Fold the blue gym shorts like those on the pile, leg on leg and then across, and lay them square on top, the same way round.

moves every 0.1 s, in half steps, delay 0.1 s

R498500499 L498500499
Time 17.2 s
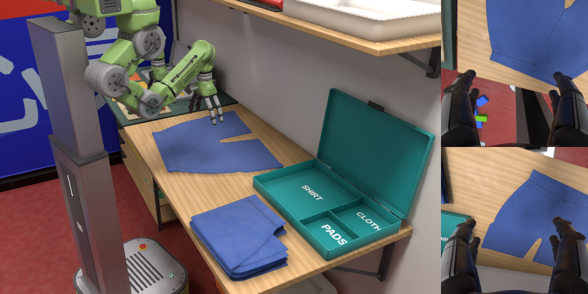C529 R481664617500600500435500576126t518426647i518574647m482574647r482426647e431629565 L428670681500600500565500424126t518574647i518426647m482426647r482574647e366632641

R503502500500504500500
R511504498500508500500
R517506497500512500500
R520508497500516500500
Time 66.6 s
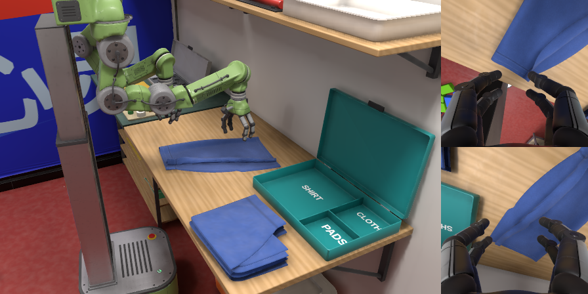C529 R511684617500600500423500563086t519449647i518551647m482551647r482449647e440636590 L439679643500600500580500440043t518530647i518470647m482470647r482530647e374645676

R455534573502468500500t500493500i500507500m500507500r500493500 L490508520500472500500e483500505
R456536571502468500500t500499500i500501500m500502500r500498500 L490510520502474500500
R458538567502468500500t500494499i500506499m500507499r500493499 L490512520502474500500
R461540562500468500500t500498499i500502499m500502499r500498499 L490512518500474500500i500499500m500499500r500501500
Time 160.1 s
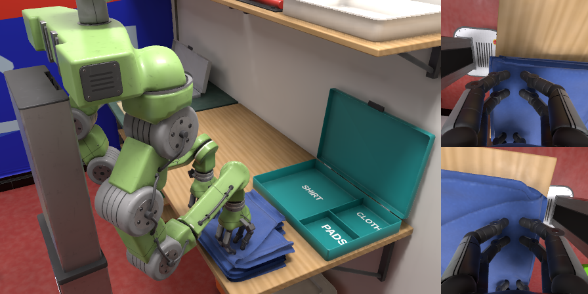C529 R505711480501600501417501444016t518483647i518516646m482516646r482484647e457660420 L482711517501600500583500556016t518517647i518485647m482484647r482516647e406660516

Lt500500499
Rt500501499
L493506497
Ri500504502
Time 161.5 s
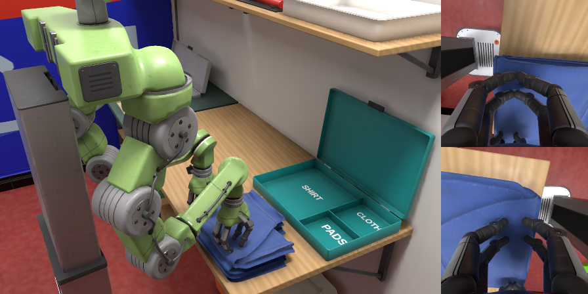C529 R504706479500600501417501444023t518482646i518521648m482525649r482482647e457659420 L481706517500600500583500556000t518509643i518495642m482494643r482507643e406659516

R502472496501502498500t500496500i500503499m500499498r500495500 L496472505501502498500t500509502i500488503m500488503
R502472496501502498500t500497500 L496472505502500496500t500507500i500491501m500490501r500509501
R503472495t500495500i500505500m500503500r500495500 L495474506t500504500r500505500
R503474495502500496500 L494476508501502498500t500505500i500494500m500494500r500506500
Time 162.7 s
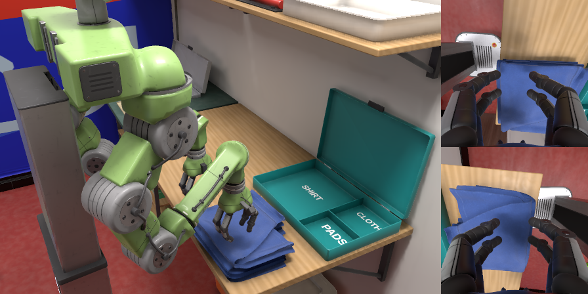C529 R506691476505600503416506446049t518467646i518532647m482532646r482468647e456654420 L478691522505600503584495554049t518532646i518468646m482468646r482532647e403653515

R504482491501502498500t500495500i500505500m500505500r500495500 L492480512503500499500t500505500i500495500m500495500r500505500
R506480492501502498500t500496500i500504500m500504500r500496500 L493480510t500505500i500495500m500496500r500505500
R506482492t500496500i500505500m500505500r500495500 L493482510501502498500t500505500i500495500m500495500r500505500
R507482490501500498500t500496500i500504500m500504500r500496500 L492482512501502498500t500504500i500496500m500495500r500504500
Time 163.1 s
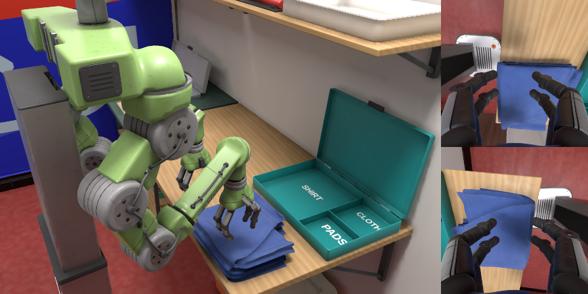C529 R508687474506600504416507447061t518461646i518538647m482538646r482462647e455651420 L477687524506600504584493553061t518539646i518462646m482462646r482538647e401651515

R507482490t500496500i500505500m500505500r500495500 L491482514t500504500i500495500m500495500r500505500
R507482490501500498500t500496500i500505500m500505500r500495500 L489484513501500498500t500504500i500495500m500496500r500505500
R508484488501500498500t500496500i500505500m500505500r500495500 L491484514t500504500i500495500m500496500r500505500
R510484489501502498500t500496500i500504500m500504500r500495500 L491484514501500498500t500504500i500496500m500496500r500504500
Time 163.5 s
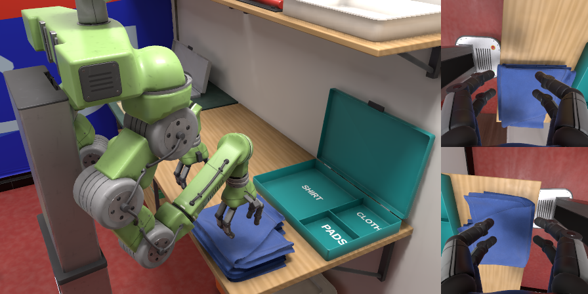C529 R509683472507600505416508447069t518457646i518543647m482543647r482457647e454650420 L475683527507600504585492553070t518543646i518457646m482457646r482543647e400649514

R510484489501502498500t500496500i500504500m500504500r500496500 L490484515503500499500t500504500i500496500m500495500r500504500
R510484489t500495500i500504500m500505500r500496500 L489484515503500499500t500504500i500496500m500495500r500504500
R508484488501500498500t500496500i500505500m500505500r500496500 L490484517501502498500t500504500i500496500m500496500r500504500
R510486489502500496500t500495500i500505500m500505500r500495500 L490484517501502498500t500505500i500495500m500495500r500505500
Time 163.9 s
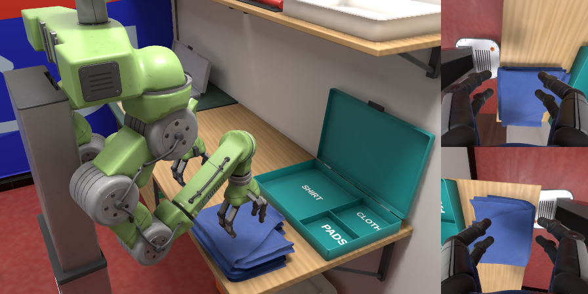C529 R512680470508600505415510448081t518451647i518548647m482549647r482452647e453648420 L473680530508600505585490553081t518548646i518452646m482452646r482548647e398647512

R511486487i500504500m500504500r500496500 L490486517
R511486487t500496500i500505500m500504500r500495500 L490486517503500499500t500505500i500495500m500495500r500505500
R511486485501502498500t500497500m500503500 L490488517504500497500t500503500m500497500
R511488485t500495500i500505500m500505500r500495500 L489488519t500505500i500495500m500495500r500505500
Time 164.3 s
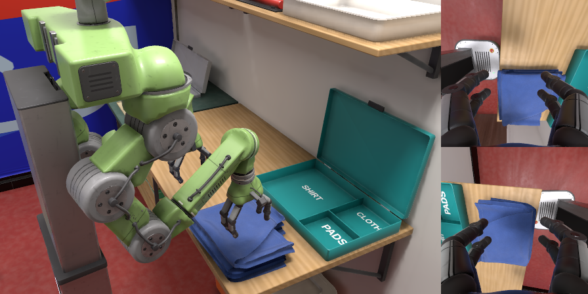C529 R514677468509599506415511448090t518447647i518553647m482553647r482447647e453647421 L471677534509599506585489552090t518553646i518448647m482447647r482552647e397645511

R511488485 L487488518501500498500t500502500i500497500m500497500r500503500
R511488485499500497500t500495500i500505500m500505500r500495500 L487488518t500505500i500495500m500494500r500505500
R513490486t500497500 L489490519501500498500t500503500i500497500m500497500r500503500
R514490485502500496500t500495500i500505500m500505500r500495500 L488490521t500506500i500494500m500494500r500506500
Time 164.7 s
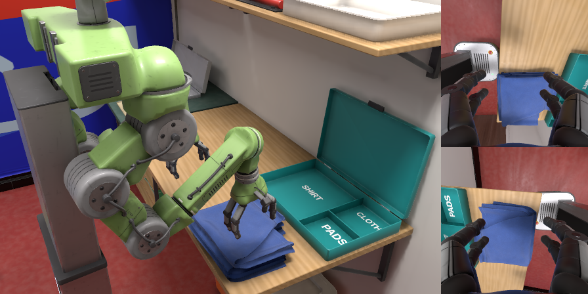C529 R516674465511599507415513449100t518442647i518558647m482558647r482442647e452645422 L469674537511599507585487551099t518557647i518443647m482443647r482557647e396644509

R511492487t500497500 L490492517503502499500t500503500i500497500m500497500r500503500
Rt500492500i500508500m500508500r500492500 Lt500507500i500492500m500492500r500508500
Rt500492501i500512500m500512500r500488500 L499498502500500500500t500511500i500488500m500489500r500512500
Rt500490500 L500500500t500508501i500489500m500489500r500511500
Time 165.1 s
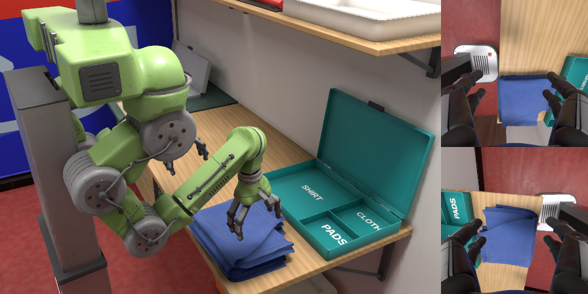C529 R519673462512599508415514449112t518436647i518564647m482564647r482436647e451645423 L467673541512599507585486551110t518564647i518437647m482437647r482563647e396643507

Lt500506500
Ri500501500r500499500
hold
hold
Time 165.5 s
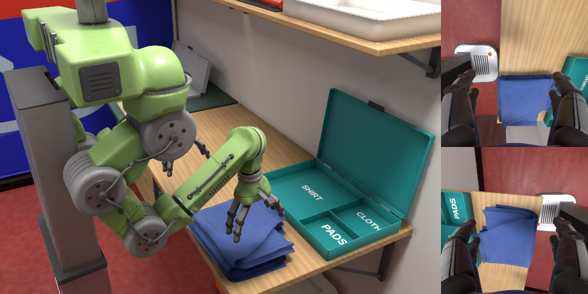C529 R519673462512599507415514449126t518426647i518574647m482574647r482426647e451645423 L467673541512599507585486551126t518573647i518426647m482426647r482574647e396643507

hold
hold
hold
hold
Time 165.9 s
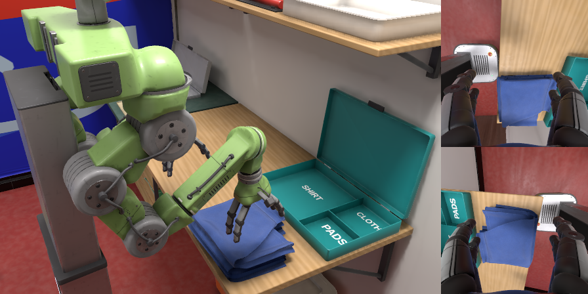C529 R519673462512599507415514449126t518426647i518574647m482574647r482426647e452645423 L467673541512599507585486551126t518574647i518426647m482426647r482574647e396643507

hold
hold
hold
hold
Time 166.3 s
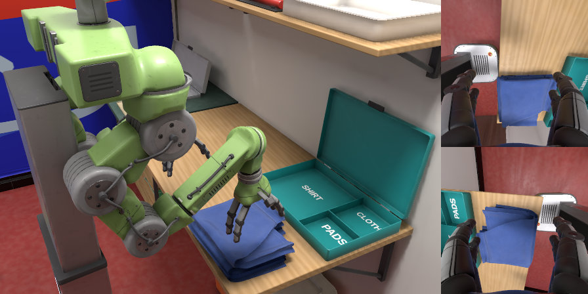C529 R519673462512599507415514449126t518426647i518574647m482574647r482426647e451645423 L467673541512599507585486551126t518574647i518426647m482426647r482574647e396643507

done
